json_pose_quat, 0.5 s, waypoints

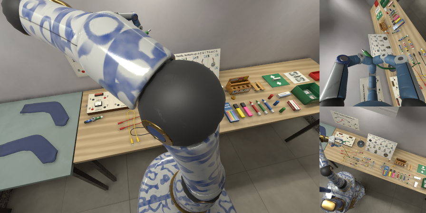R 444 87 584, 34 -82 -47, -17 43 -88, 2, tips 0 -9 131, 8 4 132, -9 4 132. Base. Head -14 53. Camera 12 133 813, 58 -15 -80, -24 -97 0
{"arm": {"position": [0.444, 0.087, 0.584], "rotation": [0.104, -0.165, 0.840, -0.506], "gripper": 0.002, "thumb": [0.000, -0.009, 0.131], "index": [0.008, 0.004, 0.132], "middle": [-0.009, 0.004, 0.132]}, "base": [0.000, 0.000, 0.000], "head": [-0.245, 0.924]}

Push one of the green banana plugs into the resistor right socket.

{"arm": {"position": [0.451, 0.093, 0.584], "rotation": [0.106, -0.154, 0.849, -0.494], "gripper": 0.000, "thumb": [0.000, -0.008, 0.131], "index": [0.004, 0.003, 0.130], "middle": [-0.005, 0.003, 0.130]}, "head": [-0.246, 0.922]}
